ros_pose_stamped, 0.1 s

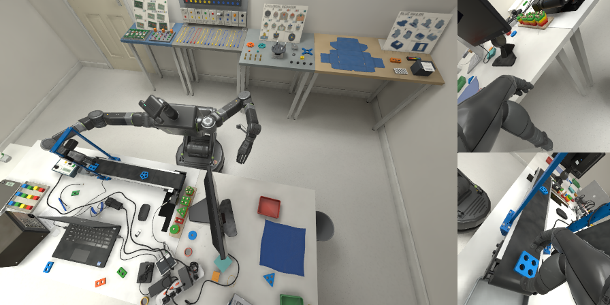R 450 -548 127, 1 0 -100, 20 98 0, 56, tips 15 11 124, 24 82 125, 7 83 125, -10 40 66, -21 39 59. L 247 471 74, 1 0 -100, -91 42 0, 96, tips 15 12 123, 21 -106 124, 4 -106 125, -13 -107 122, -28 -104 102. Base. Camera 810 489 1163, -46 -9 -88, -13 99 -3
right_pose: {position: {x: 0.4497, y: -0.5480, z: 0.1274}, orientation: {x: 0.102, y: 0.995, z: 0.001, w: 0.003}}
right_gripper: {position: 0.0564}
right_thumb: {thumb_x: 0.0152, thumb_y: 0.0111, thumb_z: 0.1244}
right_index: {index_x: 0.0241, index_y: 0.0824, index_z: 0.1254}
right_middle: {middle_x: 0.0066, middle_y: 0.0827, middle_z: 0.1253}
right_ring: {ring_x: -0.0099, ring_y: 0.0402, ring_z: 0.0663}
right_little: {little_x: -0.0211, little_y: 0.0393, little_z: 0.0592}
left_pose: {position: {x: 0.2473, y: 0.4707, z: 0.0735}, orientation: {x: -0.537, y: 0.843, z: 0.000, w: 0.003}}
left_gripper: {position: 0.0960}
left_thumb: {thumb_x: 0.0150, thumb_y: 0.0120, thumb_z: 0.1231}
left_index: {index_x: 0.0211, index_y: -0.1057, index_z: 0.1242}
left_middle: {middle_x: 0.0040, middle_y: -0.1062, middle_z: 0.1253}
left_ring: {ring_x: -0.0125, ring_y: -0.1069, ring_z: 0.1215}
left_little: {little_x: -0.0281, little_y: -0.1044, little_z: 0.1022}
base: {forward: 0.0000, left: 0.0000, turn_left: 0.000}

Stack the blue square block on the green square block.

right_pose: {position: {x: 0.4525, y: -0.5470, z: 0.1297}, orientation: {x: 0.099, y: 0.995, z: 0.001, w: 0.003}}
right_gripper: {position: 0.0567}
right_index: {index_x: 0.0241, index_y: 0.0823, index_z: 0.1254}
right_middle: {middle_x: 0.0066, middle_y: 0.0825, middle_z: 0.1254}
right_ring: {ring_x: -0.0099, ring_y: 0.0400, ring_z: 0.0659}
right_little: {little_x: -0.0208, little_y: 0.0394, little_z: 0.0593}
left_pose: {position: {x: 0.2471, y: 0.4710, z: 0.0735}, orientation: {x: -0.537, y: 0.843, z: 0.000, w: 0.003}}
base: {forward: 0.0001, left: -0.0001, turn_left: 0.000}
